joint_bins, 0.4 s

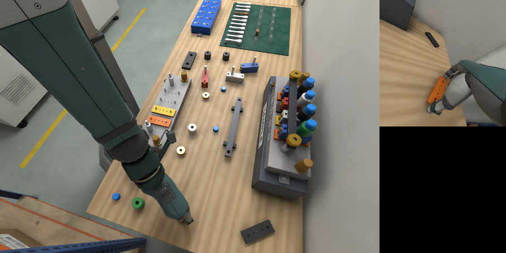R joints 13 84 87 -28 -2, 596 -110 15, -1 -2 -100, 98 -19 0, 52, tips 15 -1 124, 15 89 123, 6 43 71. Torso joints 884. Base. Camera 679 -115 524, -37 34 -86, 73 68 -5

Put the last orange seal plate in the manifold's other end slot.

128 122 134 128 128 98 128 128 128 128 128 128 128 128 128 128 128 128 128
